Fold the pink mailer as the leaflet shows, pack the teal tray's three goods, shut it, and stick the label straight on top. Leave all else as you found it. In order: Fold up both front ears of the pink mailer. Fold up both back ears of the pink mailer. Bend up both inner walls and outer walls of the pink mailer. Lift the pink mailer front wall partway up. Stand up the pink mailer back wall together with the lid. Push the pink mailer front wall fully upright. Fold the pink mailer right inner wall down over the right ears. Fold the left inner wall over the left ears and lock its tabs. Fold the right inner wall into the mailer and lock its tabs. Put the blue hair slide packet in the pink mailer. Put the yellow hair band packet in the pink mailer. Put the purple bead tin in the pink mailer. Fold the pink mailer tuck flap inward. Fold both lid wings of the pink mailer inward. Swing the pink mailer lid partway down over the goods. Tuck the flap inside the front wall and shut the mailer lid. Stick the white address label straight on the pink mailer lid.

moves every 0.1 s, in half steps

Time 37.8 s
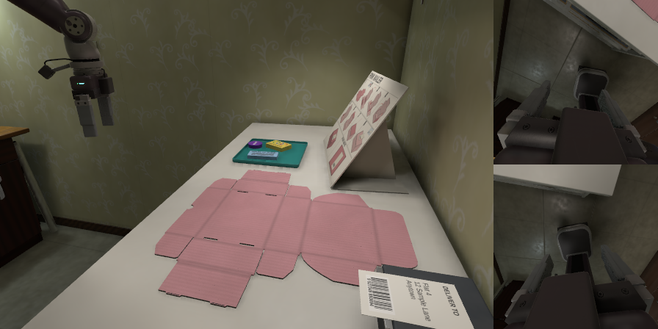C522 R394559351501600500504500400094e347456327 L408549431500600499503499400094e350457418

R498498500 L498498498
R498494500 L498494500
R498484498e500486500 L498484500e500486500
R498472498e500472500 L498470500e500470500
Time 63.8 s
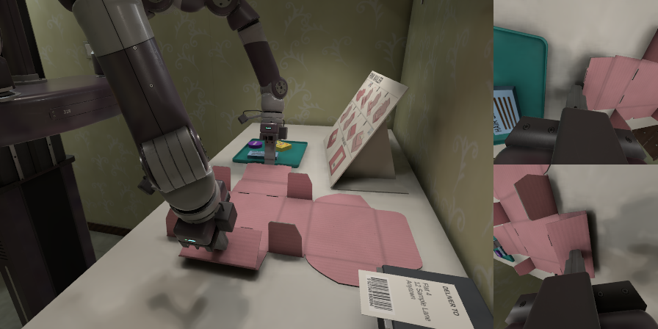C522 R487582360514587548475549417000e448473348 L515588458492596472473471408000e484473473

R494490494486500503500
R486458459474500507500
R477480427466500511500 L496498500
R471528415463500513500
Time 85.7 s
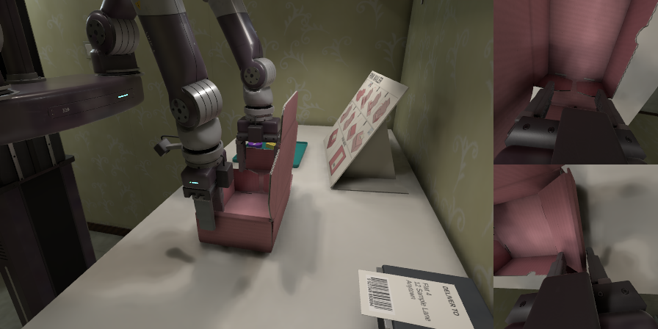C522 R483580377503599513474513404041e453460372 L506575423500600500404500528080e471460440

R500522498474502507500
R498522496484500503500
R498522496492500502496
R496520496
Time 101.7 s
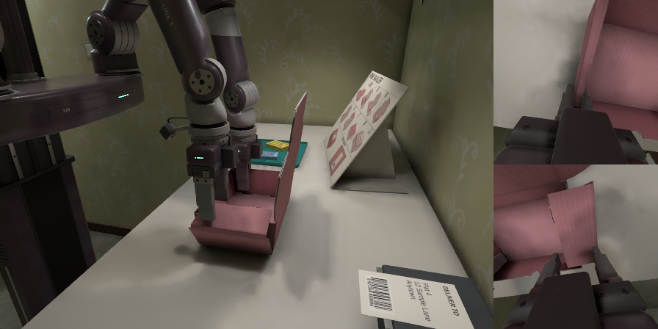C522 R486571376502600501475501403076e452453376 L496587426501600503472503404013e474465436

R568464555525482483500
R581480567533480477509
R575500571537494483500
R565514571540514492503
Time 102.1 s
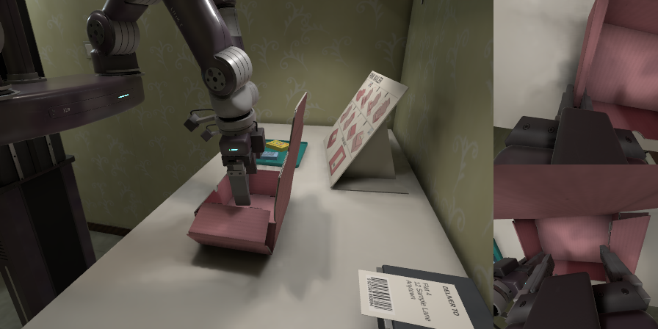C522 R501568389513596524484525405093e453455376 L496587426501600503472503404013e474465436

R551528570542534500500
R541536572542544506500
R535536575534540507500
R531532577524528505500
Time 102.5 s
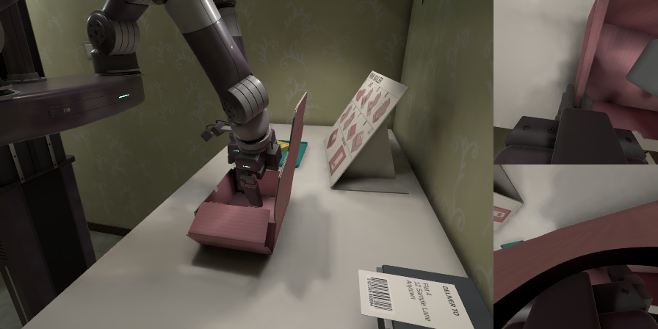C522 R510575405518588543459547422093e458467378 L496587426501600502472503404013e474465437

R518526557514516503500
R507520526
R502518508
R498516502
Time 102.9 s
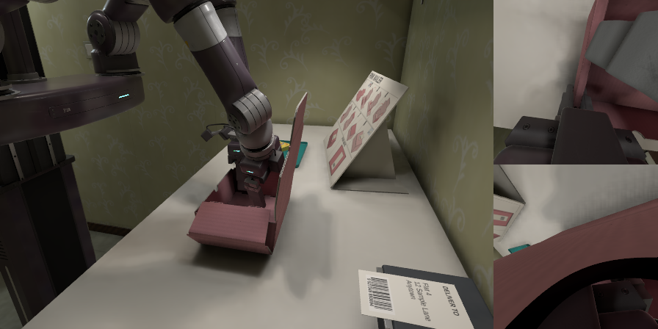C522 R512579411519586547455550426093e460473381 L496588426501600502472502404013e474465437

R498512498
hold
hold
hold
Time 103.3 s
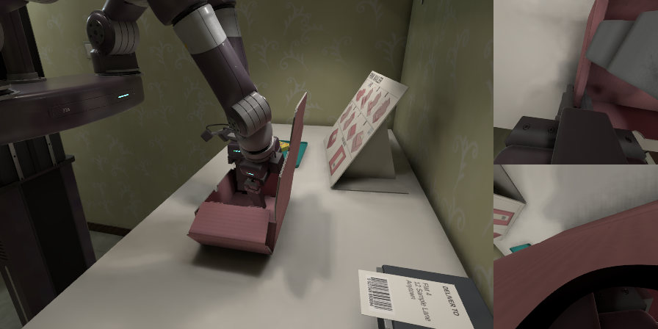C522 R512580411520585548456551427093e460474381 L496588426501600502472502404013e474465437

R496512500 L500496502502500500509
R496516500
R496520498
R496522498
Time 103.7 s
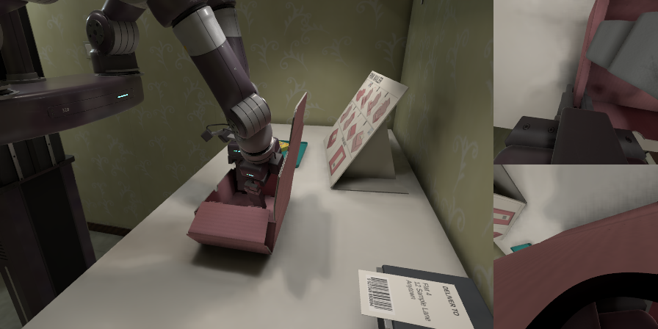C522 R512580411520585549456553427094e460475381 L496588426501600503472503404014e474465437

hold
hold
hold
R496528498
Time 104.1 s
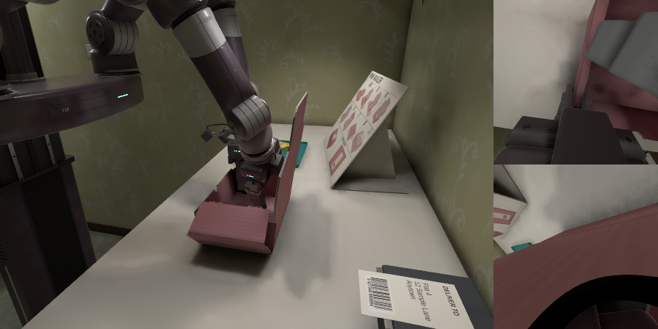C522 R512580411520584550457553427094e460476380 L496588426501600503472503404014e474465437

R496534498
R494534498 L500498502502500500509
R494534498 L500498502
hold
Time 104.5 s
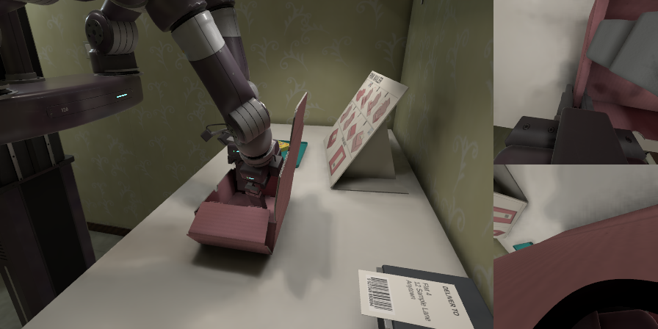C522 R513580411521583552458555428094e460477380 L496587426501600503472503404015e474466436

hold
hold
hold
hold
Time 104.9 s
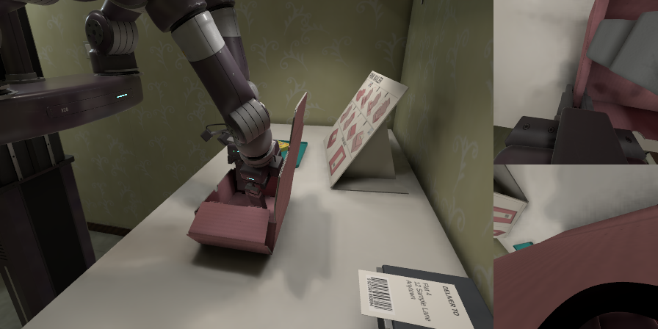C522 R513581411521583552458556428094e460477379 L496587426501600503472504404014e474466436

hold
hold
hold
hold
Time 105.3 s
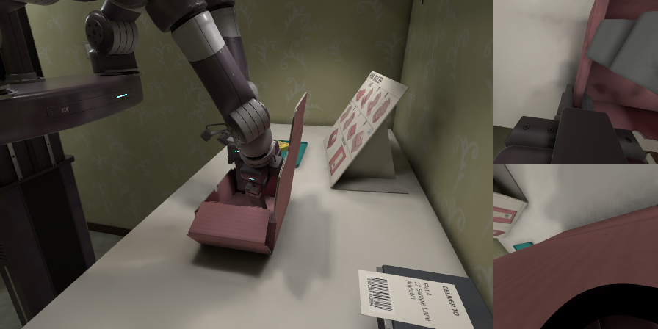C522 R513581411521583552458556428094e460477379 L496587426501600503472504404014e474466436

hold
hold
hold
hold
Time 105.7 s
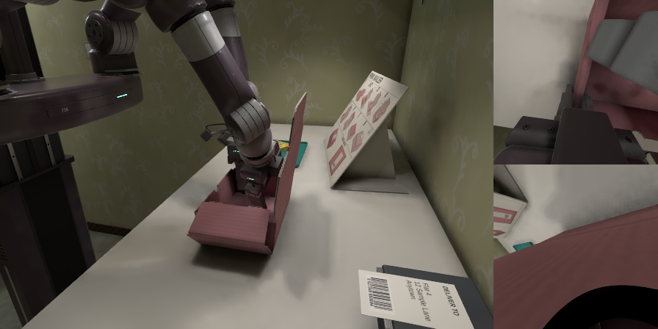C522 R513581411521583552458556428094e460477379 L496587426501600503472504404014e474466436

hold
hold
hold
hold
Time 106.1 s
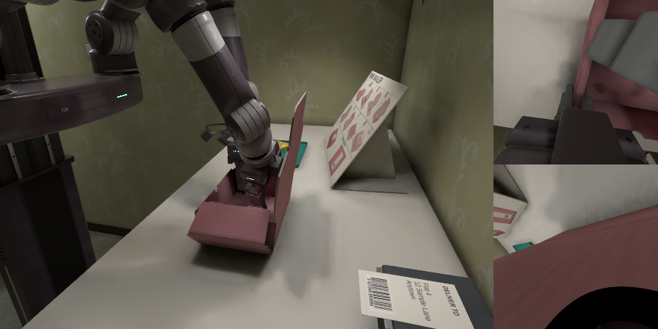C522 R513581411521583552458556428094e460477379 L496587426501600504472504404015e474466436

hold
hold
hold
hold
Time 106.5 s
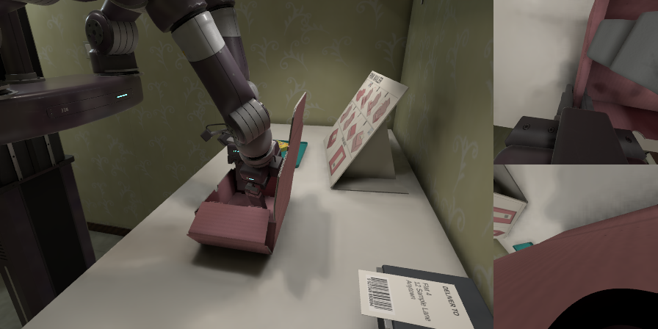C522 R513581411521583552458555428094e460477379 L496587426501600504472504404015e474466436

hold
hold
hold
hold
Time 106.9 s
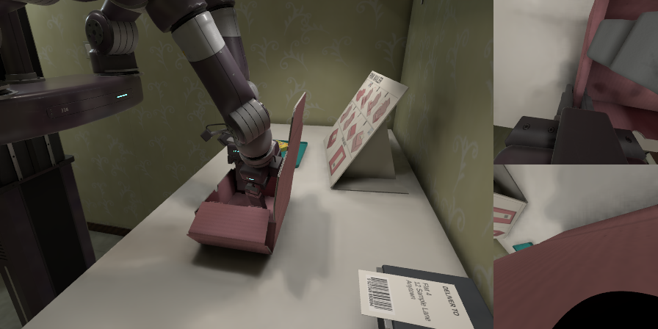C522 R513581411521583552458555428094e460477379 L496587426501600504472504404015e474466436

hold
hold
hold
hold
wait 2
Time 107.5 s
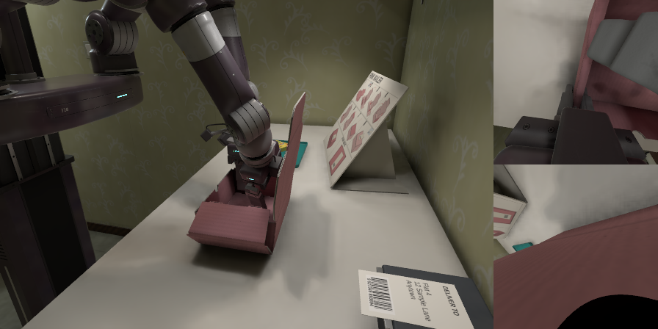C522 R513581411521583552458555428094e460477379 L496587426501600503472504404015e474466437

hold
hold
hold
hold
